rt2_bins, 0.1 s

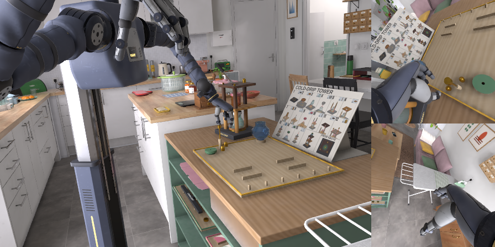R 374 -500 499, 0 0 -100, 100 0 0, 96, tips 15 -12 123, 21 106 124, 4 106 125, -13 107 122, -28 104 102. L 361 429 118, -2 1 -100, -99 17 2, 22, tips 15 -21 124, 15 -73 125, 6 -44 74, -10 -40 66, -22 -39 59. Base. Camera 564 -992 496, -27 93 -24, 96 25 -9

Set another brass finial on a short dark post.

0 128 128 128 128 128 128 0 128 128 128 128 128 128 128 128 128 128 128 128 128 128 128 128 127 118 128 128 128 197 128 128 128 128 128 128 128 128 128 128 128 128 128 128 128 128 128 128
